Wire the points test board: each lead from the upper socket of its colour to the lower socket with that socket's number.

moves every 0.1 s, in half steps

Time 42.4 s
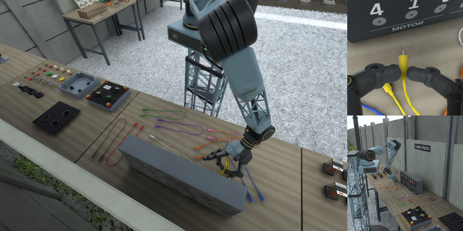C552 R557697318453580462430493571006t500482658i530603673m500512660r470596676e530542349

R497498485496474499500
R499498474494476501500t500509495m500487493
R500494470493478500500t500511494m500485491
R494498468496484499500t500513492m500482489
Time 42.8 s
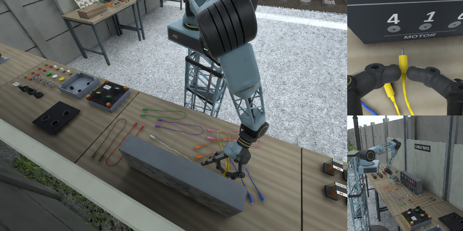C552 R557697313461578451418495557006t500482659i530608671m500512660r470595676e529540349

R486506469498492499500t500511493m500485491r500499500
R490508480498496499500t500510494i500499500r500498501
Rt500508495m500488494
hold
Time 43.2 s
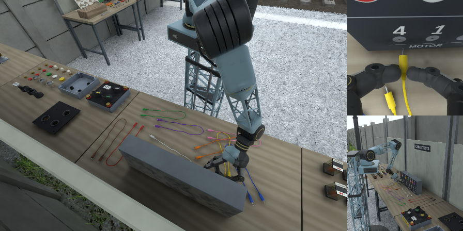C552 R556698308464578449416496554006t500482659i530606671m500512660r470594677e528541349

R500498500i500496502r500501500
Ri500494503
hold
R501498496501500498500i500495503
